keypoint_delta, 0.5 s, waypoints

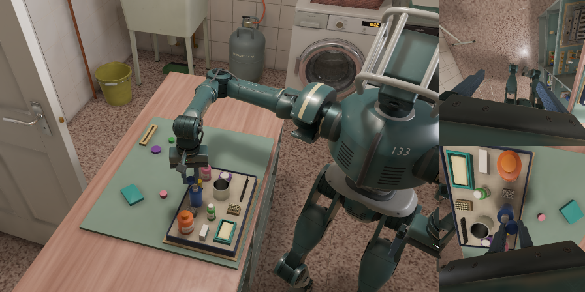R -94 885 809, -1 100 0, -100 -1 -7, 24. L 423 746 429, 0 100 0, -80 0 60, 110. Base. Camera 1024, 0 68 73, 100 1 0

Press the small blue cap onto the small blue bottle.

R514506491495499499506500499 L500500500 B500500500
